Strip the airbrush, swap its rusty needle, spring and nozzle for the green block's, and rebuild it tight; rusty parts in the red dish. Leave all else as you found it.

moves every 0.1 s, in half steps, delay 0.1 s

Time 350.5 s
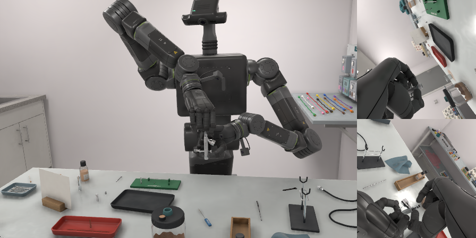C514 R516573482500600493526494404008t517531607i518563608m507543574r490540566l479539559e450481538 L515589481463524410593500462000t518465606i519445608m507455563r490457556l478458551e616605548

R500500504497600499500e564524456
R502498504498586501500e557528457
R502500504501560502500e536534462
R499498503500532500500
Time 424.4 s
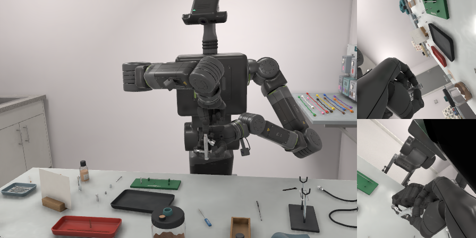C514 R517572483500600505515495599000t517538607i519551608m507543568r490541561l479540555e464530510 L515589480463524410593500462000t518465606i519445608m507455563r490457556l478458551e616605549

R497498503500498500500
hold
hold
Rt500502499i500499499m500500499
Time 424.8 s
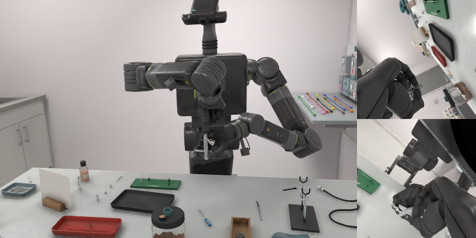C514 R517572483500600505512495599000t517538607i519551608m507543568r490541561l479540555e466530510 L515589480463524410593500462000t518465606i519445608m507455563r490457556l478458551e616605549

Rt500501500i500499500m500500499
Rt500499500i500501500m500500501
Rt500498500i500502500m500500501
Rt500497500i500503500
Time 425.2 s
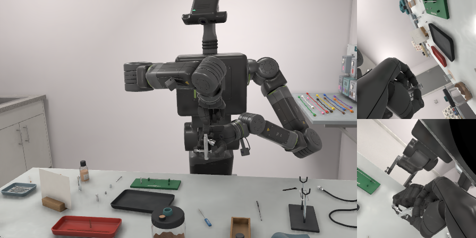C514 R517572483500600505513495599000t517538607i519552608m507543568r490541561l479540555e466530510 L515589480463524410593500462000t518465606i519445608m507455563r490457556l478458551e616605549

Rt500496500i499503500
Rt500493501i498509500m500500502r500500502l500500502
Rt500496500i499508500r500499503
Rt500499500m499499503r500499504
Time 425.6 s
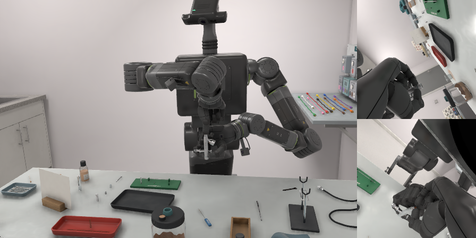C514 R517572483500600505513495599004t517532607i518558608m507543570r490541562l479540556e466530510 L515589480463524410593500462000t518465606i519445608m507455563r490457556l478458551e616605549

Rm499500502r500500502l500500502
Rm500500502r500500502
Rm500500502
Rm500500502l500499501
Rr500500501
Rm500501501
Rl501500501
hold
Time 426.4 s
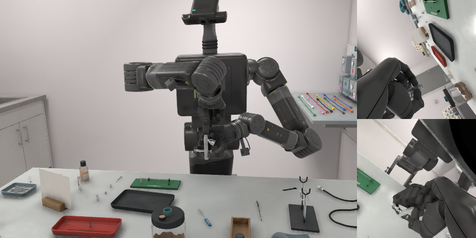C514 R517572483500600505513495599005t517532607i518562608m506544574r491540566l479539559e466530510 L515589480463524410593500462000t518465606i519445608m507455563r490457556l478458551e616605549

hold
R499498503500502500500
R499498503499506498500e494496501
R498498501499518498500e482492504
R498498501500534500500
R498498501500558500500
